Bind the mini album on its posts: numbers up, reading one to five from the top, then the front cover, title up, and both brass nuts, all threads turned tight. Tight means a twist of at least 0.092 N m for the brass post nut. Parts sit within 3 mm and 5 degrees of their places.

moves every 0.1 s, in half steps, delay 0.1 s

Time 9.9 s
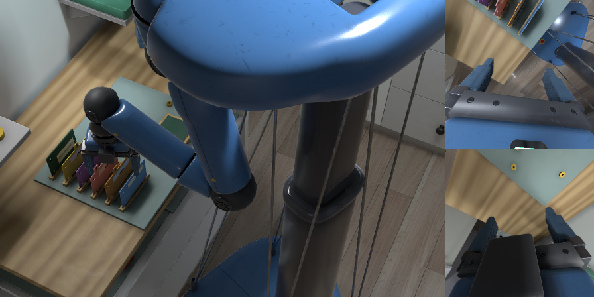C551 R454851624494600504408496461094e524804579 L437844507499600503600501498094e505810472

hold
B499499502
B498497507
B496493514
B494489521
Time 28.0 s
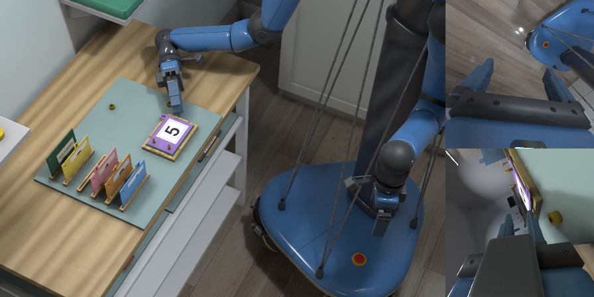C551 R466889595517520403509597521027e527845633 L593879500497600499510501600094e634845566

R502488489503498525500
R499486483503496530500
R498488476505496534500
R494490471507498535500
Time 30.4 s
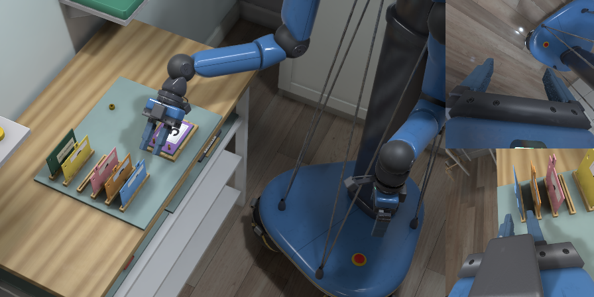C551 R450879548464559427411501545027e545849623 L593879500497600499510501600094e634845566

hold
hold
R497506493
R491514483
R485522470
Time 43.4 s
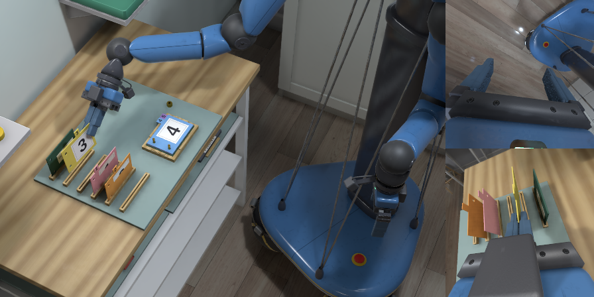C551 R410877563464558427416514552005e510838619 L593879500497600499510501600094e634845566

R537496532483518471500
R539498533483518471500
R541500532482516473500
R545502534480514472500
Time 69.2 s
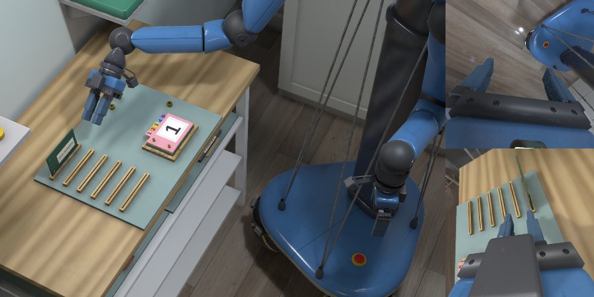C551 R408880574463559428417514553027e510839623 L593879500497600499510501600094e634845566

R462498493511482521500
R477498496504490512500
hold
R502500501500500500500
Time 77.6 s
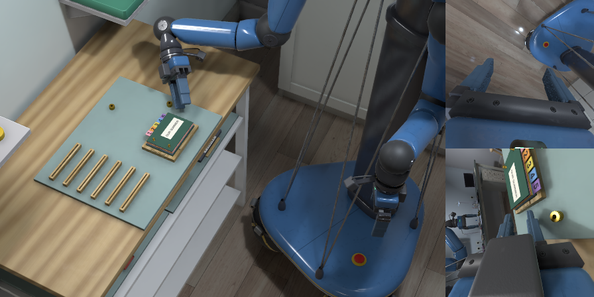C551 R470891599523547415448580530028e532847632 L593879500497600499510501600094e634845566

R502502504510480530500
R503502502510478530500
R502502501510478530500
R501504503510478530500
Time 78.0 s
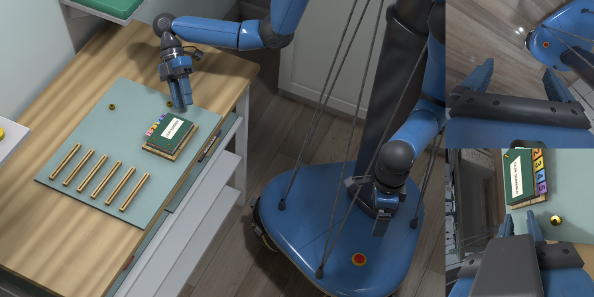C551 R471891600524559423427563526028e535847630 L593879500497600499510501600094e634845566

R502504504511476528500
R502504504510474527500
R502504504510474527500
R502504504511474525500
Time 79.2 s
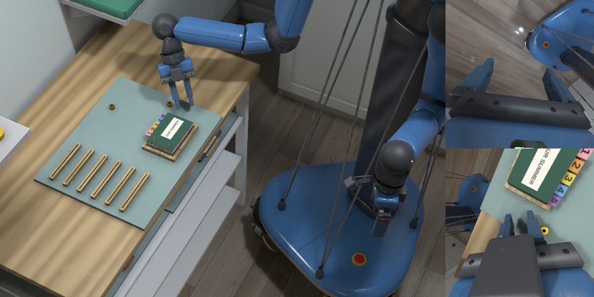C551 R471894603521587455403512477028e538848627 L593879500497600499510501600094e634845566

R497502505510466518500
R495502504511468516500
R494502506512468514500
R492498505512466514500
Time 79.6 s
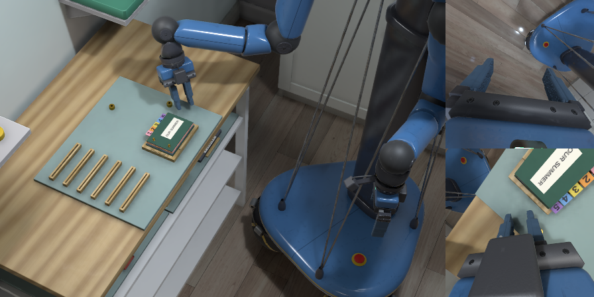C551 R471895603520593468411503454028e538848626 L593879500497600499510501600094e634845566

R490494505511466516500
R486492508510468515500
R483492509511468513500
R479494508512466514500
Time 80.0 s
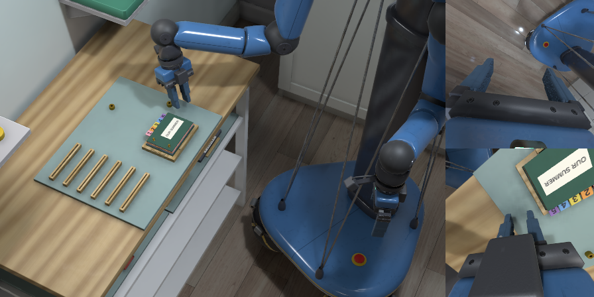C551 R468894605515597481426498433028e538848625 L593879500497600499510501600094e634845566

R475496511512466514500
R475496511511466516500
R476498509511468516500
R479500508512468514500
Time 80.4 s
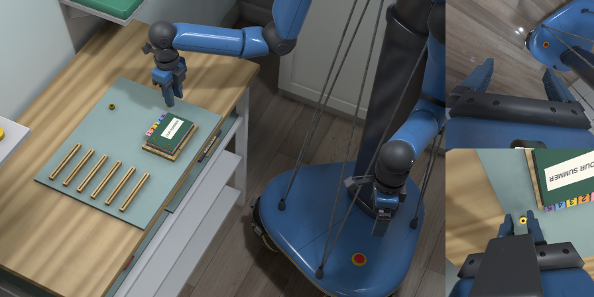C551 R463893607507599493446498416028e536848624 L593879500497600499510501600094e634845566

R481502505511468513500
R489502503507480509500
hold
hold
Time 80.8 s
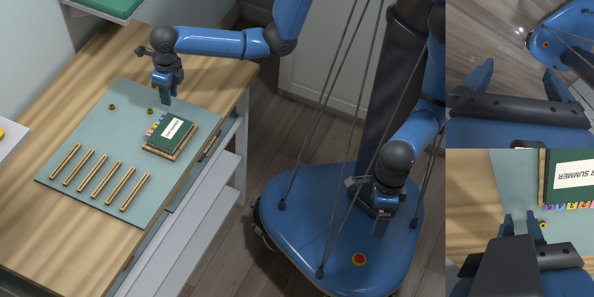C551 R459893608500600500462500407028e536848624 L593879500497600499510501600094e634845566

R484496507507500500500
R466494510512500500500
R456496495
R456500476500502500500 L500500500
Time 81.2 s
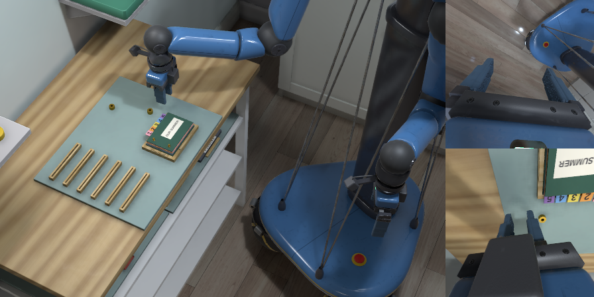C551 R456893609500600504462504407028e533847623 L593879500497600499510501600094e634845566

R457502463495502501500
R464502459490500501500
R480500472
R495500490497500501500
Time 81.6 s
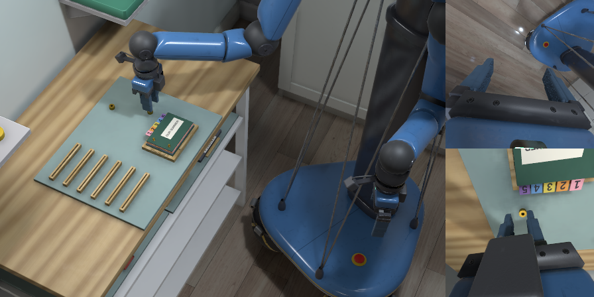C551 R446893602500600501462501408028e524844620 L593879500497600499510501600094e634845566

hold
hold
R499508502
R499518502
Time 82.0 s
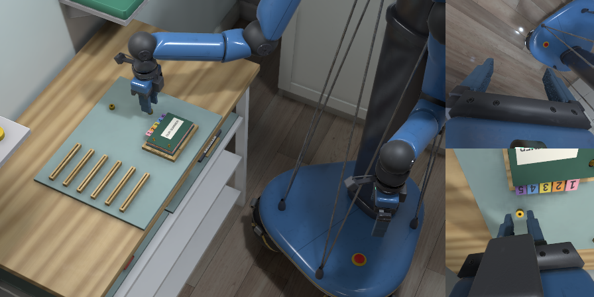C551 R446893601500600500462500408028e523844620 L593879500497600499510501600094e634845566

R500522500
R500522500
R502516501
R502510501
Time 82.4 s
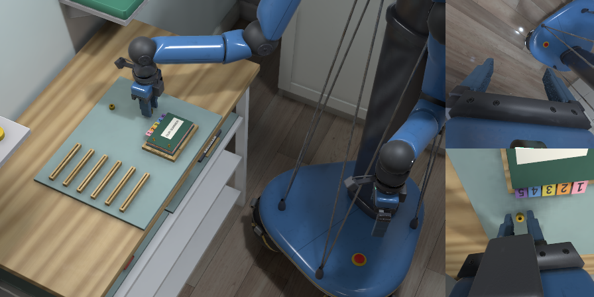C551 R446898601500600500462500408028e523844620 L593879500497600499510501600094e634845566

R500506500
hold
hold
R500498500500500500472
hold
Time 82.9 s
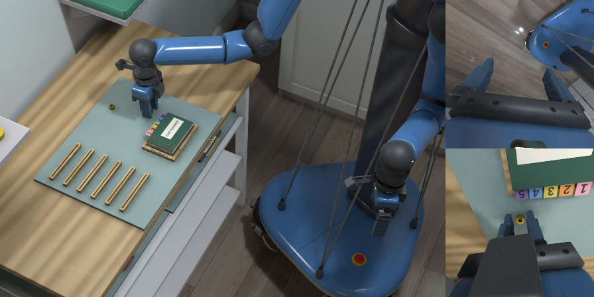C551 R446899601500600500462500408028e523844620 L593879500497600499510501600094e634845566

hold
hold
hold
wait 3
R500486500500490500500
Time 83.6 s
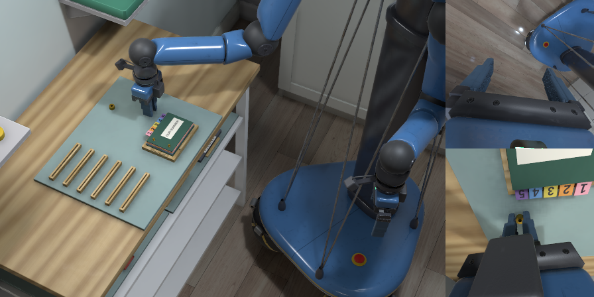C551 R446899601500600500462500408015e523844620 L593879500497600499510501600094e634845566

R501474498500480500500
R503464483499474502500
R509458466501468503500
R514458453501466503500
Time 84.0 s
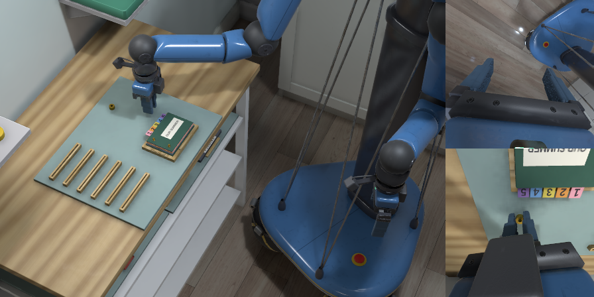C551 R446894600499600500474500403015e523844619 L593879500497600499510501600094e634845566

R519462446500466500500
R524470440500464500500
R528478435500462500500
R532488435500464500500
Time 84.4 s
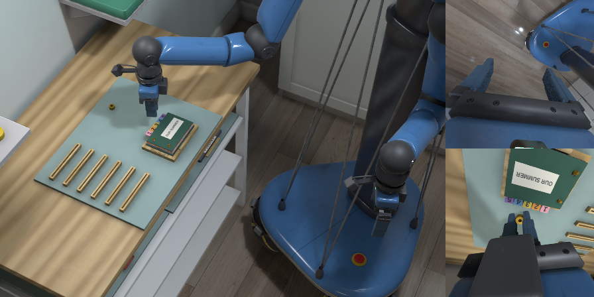C551 R450886588498600500500500400015e524844616 L593879500497600499510501600094e634845566

R532492435500466500500
R534496436499466497500
R532498440499468497500
R529500445499472497500
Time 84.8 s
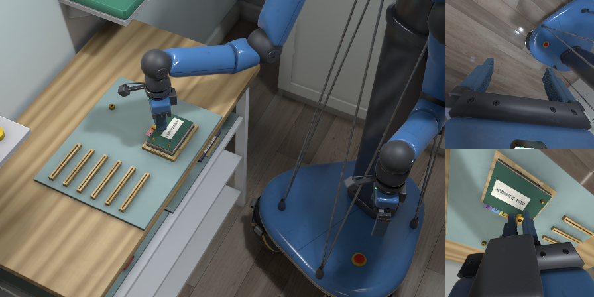C551 R457884574499600500527500404015e526844612 L593879500497600499510501600094e634845566

R525502454499476497500
R515502474
R505500491500496500500
hold
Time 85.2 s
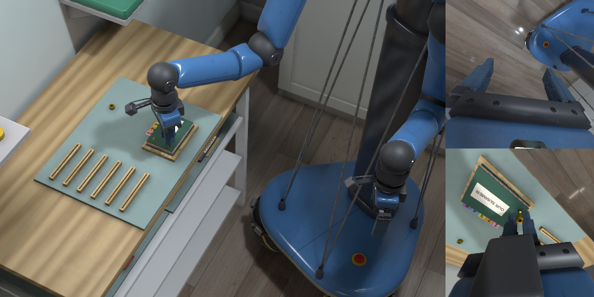C551 R462884565500600500543500410015e526843609 L593879500497600499510501600094e634845566

hold
R499504502
R499508502
R500516500
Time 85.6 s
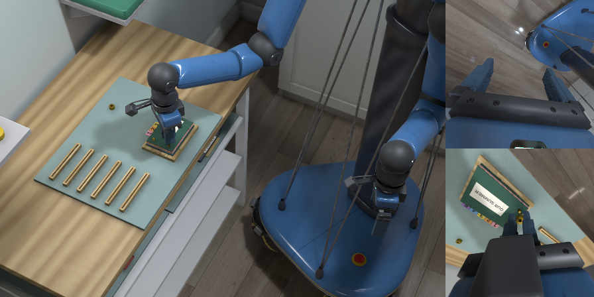C551 R462885564500600500543500410015e526843609 L593879500497600499510501600094e634845566

R500520500
R500518500
R502514501
R500512500
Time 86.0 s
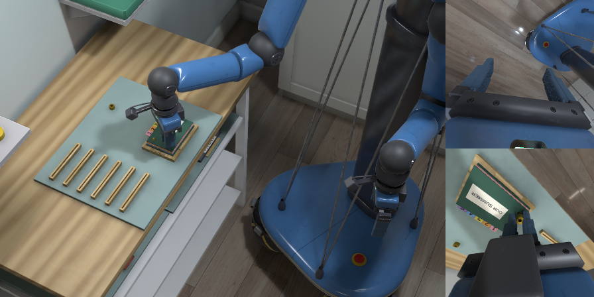C551 R462889564500600500543500410015e527844609 L593879500497600499510501600094e634845566

R500508500
R500506500
hold
R500502500
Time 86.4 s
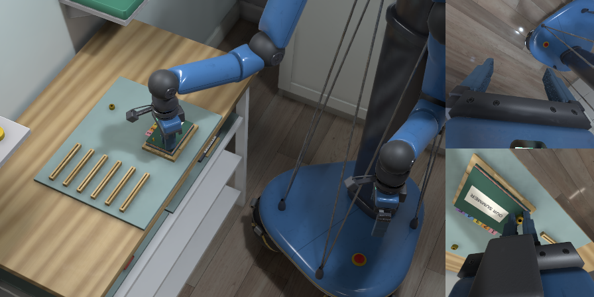C551 R462891564500600500543500410015e527844609 L593879500497600499510501600094e634845566

hold
hold
R500502500500544500500
R500502500500588500500
R500502500500604500500
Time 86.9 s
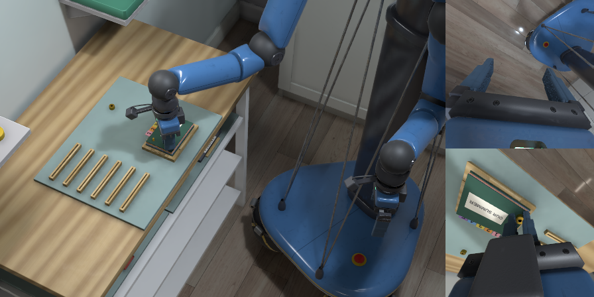C551 R462891564500600500522500403015e527844609 L593879500497600499510501600094e634845566

R500502500500606500500
R500502500500606500500
R500502500500608500500
R500502500500606500500
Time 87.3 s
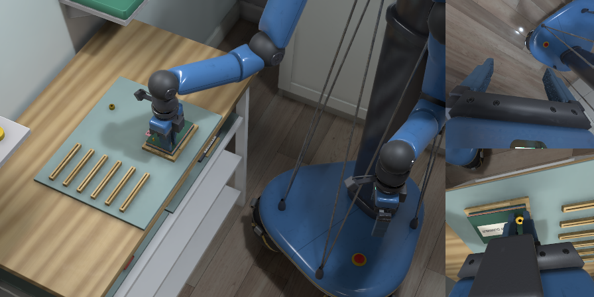C551 R462891564500600500446500416015e527844609 L593879500497600499510501600094e634845566

R500502500500606500500
R500502500500606500500
R502502501500606500500
R502502501500608500500
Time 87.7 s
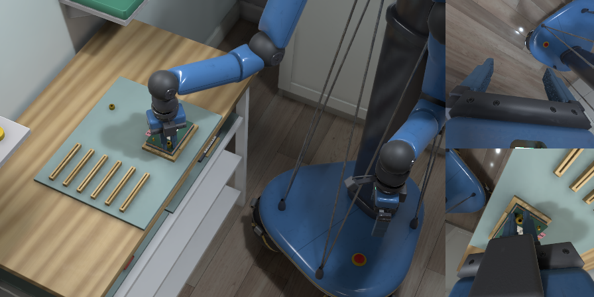C551 R462891564500600500402500479015e527844609 L593879500497600499510501600094e634845566

R500502500500606500500
R500502500500606500500
R500502500500606500500
R500502500500606500500
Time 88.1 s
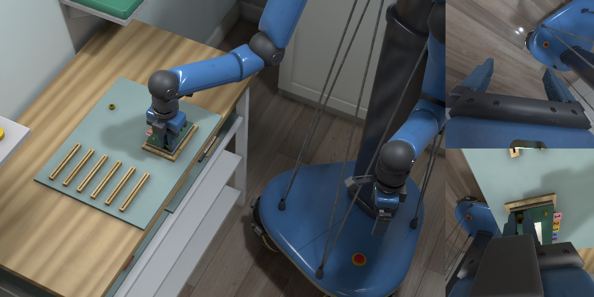C551 R462891564500600500412500547015e527844609 L593879500497600499510501600094e634845566

R500502500500606500500
R500502500500606500500
R500502500500606500500
R500502500500604500500
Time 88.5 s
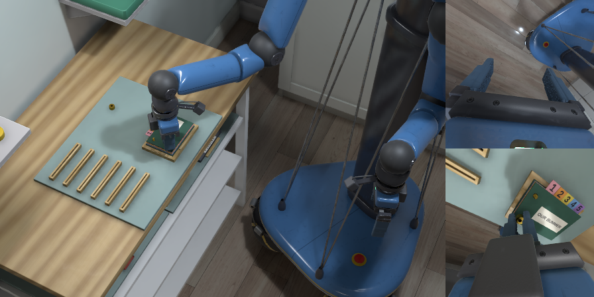C551 R462891564500600500482500598015e527844609 L593879500497600499510501600094e634845566

R500502500500604500500
R500502500500606500500
R500502500500606500500
R500502500500606500500
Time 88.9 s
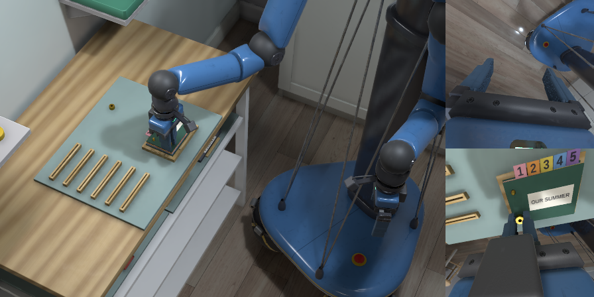C551 R462891564500600500558500582015e527844609 L593879500497600499510501600094e634845566

R500502500500604500500
R500502500500606500500
R500502500500606500500
R500502500500606500500
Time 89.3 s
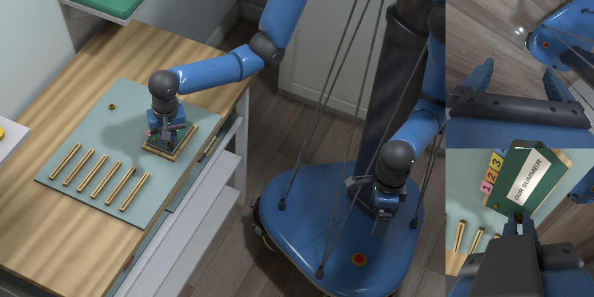C551 R462891564500600500599500516015e527844609 L593879500497600499510501600094e634845566

R500502500500606500500
R500502500500604500500
R500502500500598500510
R500502500500562500508
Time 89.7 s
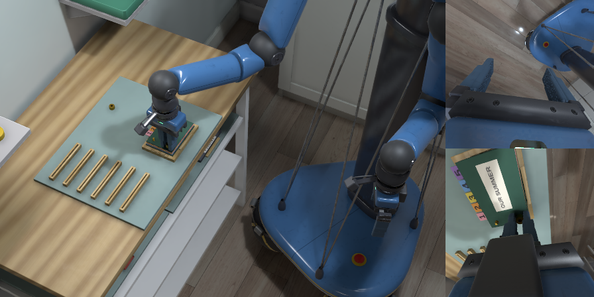C551 R462891564500600500581500441015e527844609 L593879500497600499510501600094e634845566

hold
hold
hold
hold
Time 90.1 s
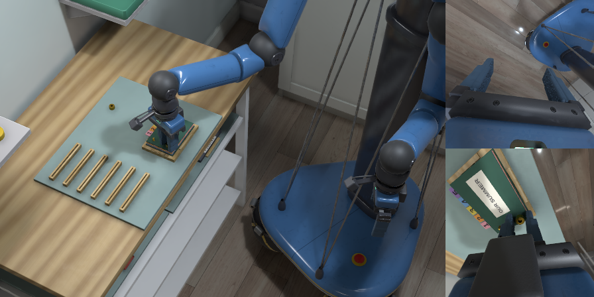C551 R462891564500600500569500428025e527844609 L593879500497600499510501600094e634845566

hold
hold
hold
hold
R500498500500456500500
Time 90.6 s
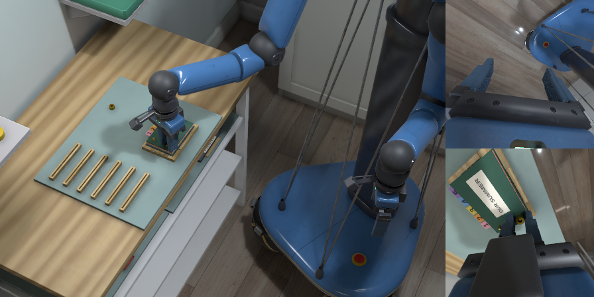C551 R462891564500600500569500428023e527844609 L593879500497600499510501600094e634845566

R500498500500412500500
R500500500500396500500
R500500500500396500500
R500500500500396500500
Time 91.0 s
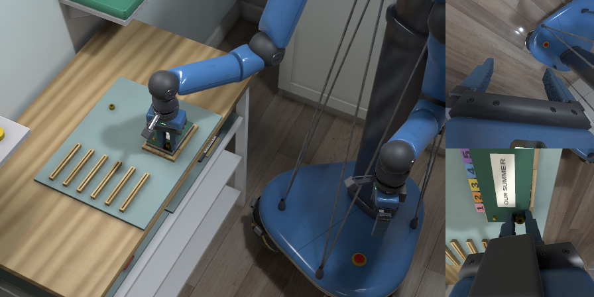C551 R462891564500600500598500482023e527844609 L593879500497600499510501600094e634845566

R500498500500396500500
R500498500500394500500
R500500500500394500500
R500500500500396500500
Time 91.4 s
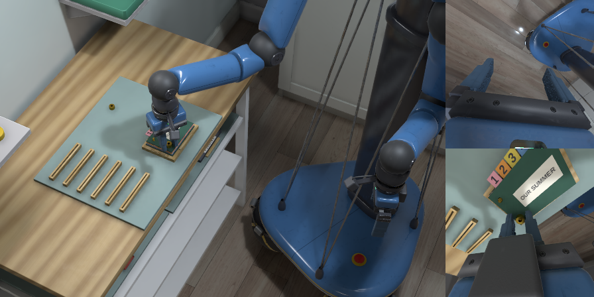C551 R462891564500600500582500557023e527844609 L593879500497600499510501600094e634845566

R502500501500396500500
R502500501500394500500
R500500500500394500500
R500498500500394500500
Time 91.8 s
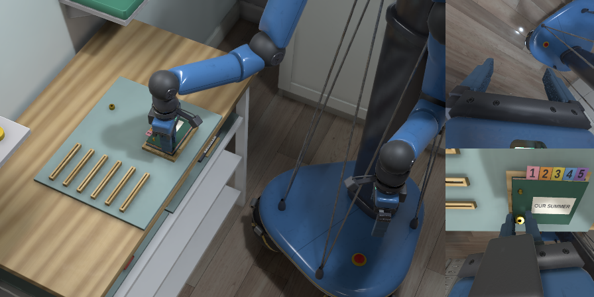C551 R462891564500600500516500599023e527844609 L593879500497600499510501600094e634845566

R500498500500396500500
R500500500500396500500
R500500500500396500500
R500498500502394501500
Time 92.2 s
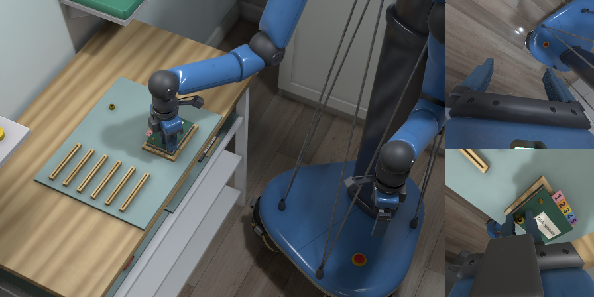C551 R462891564500600500441500581023e527844609 L593879500497600499510501600094e634845566

R500498500502394501500
R500500500500394500500
R500500500500396500500
R500500500500396500500
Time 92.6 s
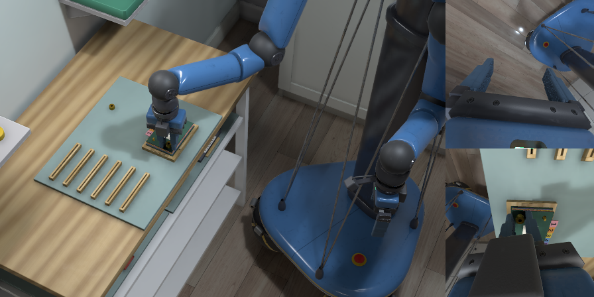C551 R462891564500600500401500514023e527844609 L593879500497600499510501600094e634845566

R500500500500396500500
R500500500500396500500
R500498500500396500500
R502498501500394500500
